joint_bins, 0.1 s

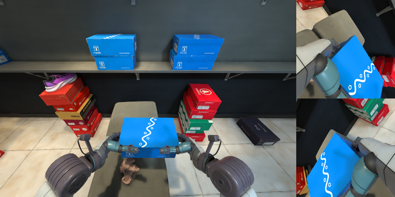R joints 29 13 -2 144 30 -76 97, 583 -86 630, 34 89 -29, 68 -45 -58, 119, tips 21 -44 130, 30 159 131, 6 160 131. L joints 31 27 -10 144 28 -69 110, 587 81 633, 35 -89 -30, -69 -46 56, 119, tips 21 44 130, 30 -159 131, 6 -161 131. Torso joints 161. Base. Head 0 38. Camera 306 0 1107, 79 0 -62, 0 -100 0

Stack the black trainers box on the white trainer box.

128 128 128 128 128 128 128 255 128 128 128 128 128 128 128 128 128 128 128 128 128 128 128 128 255 128 128 128 128 127 128 128 128 128 128 129 140 128 128 128
